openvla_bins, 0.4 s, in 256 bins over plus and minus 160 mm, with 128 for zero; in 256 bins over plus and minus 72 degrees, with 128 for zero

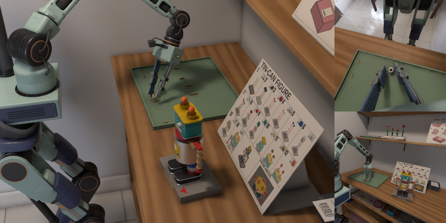R -46 -79 1891, -33 93 19, -69 -37 62, 29. Base. Camera 1012, -4 -84 -54

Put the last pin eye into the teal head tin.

128 128 128 128 129 129 1 128 128 128
